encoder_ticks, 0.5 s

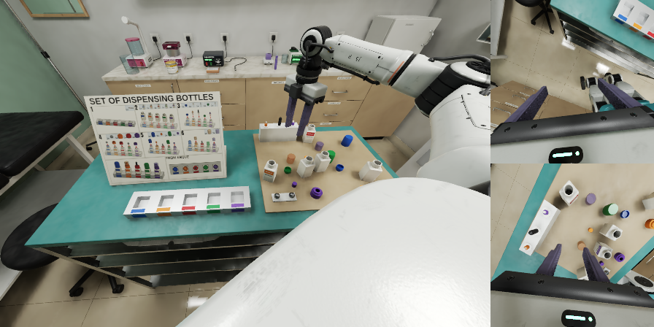R joints 103 74 -95 85 -87 98 -73, 446 -496 142, 0 0 -100, -99 11 1, 54. L joints 121 71 -89 121 115 -109 55, 330 310 250, 0 0 -100, 0 -100 0, 128. Torso joints 375. Base. Head -36 46. Camera 135 -47 485, 56 -41 -72, -59 -81 0
3217,2892,966,3017,1059,3159,1222,54,3420,2856,1030,3428,3354,804,2670,128,375,0,0,2048,1639,2571

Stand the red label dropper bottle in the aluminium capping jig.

3218,2883,924,2835,1048,3125,1288,54,3419,2856,1030,3429,3353,805,2671,128,376,0,0,2048,1639,2571
